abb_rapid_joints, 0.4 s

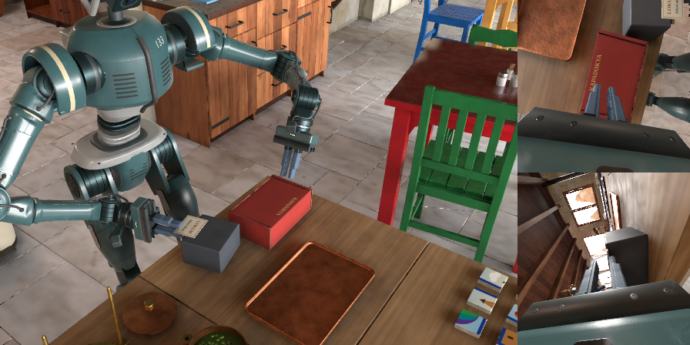R joints 20 52 -89 116 -81 -61 28, 371 -123 84, 93 37 -1, -1 0 -100, 20. L joints 51 53 -54 104 84 -76 -39, 468 190 148, 11 -43 -90, -98 -17 -4, 13. Torso joints 422. Base. Camera 1224 -723 942, -57 60 -56, 73 69 0
T_ROB_R: MoveAbsJ [20.4,52.1,-89.3,116.2,-80.7,-60.9,27.7], vmax, fine, tool0;
T_ROB_R: g_MoveTo 20.0;
T_ROB_L: MoveAbsJ [51.0,53.1,-54.3,104.0,83.6,-75.7,-39.4], vmax, fine, tool0;
T_ROB_L: g_MoveTo 13.0;
Set_torso [422.1];
Set_base [0.0,0.0,0.0];

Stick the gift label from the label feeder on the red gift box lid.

T_ROB_R: MoveAbsJ [20.5,52.4,-89.1,117.1,-80.2,-60.8,27.0], vmax, fine, tool0;
Set_base [0.1,0.0,0.0];
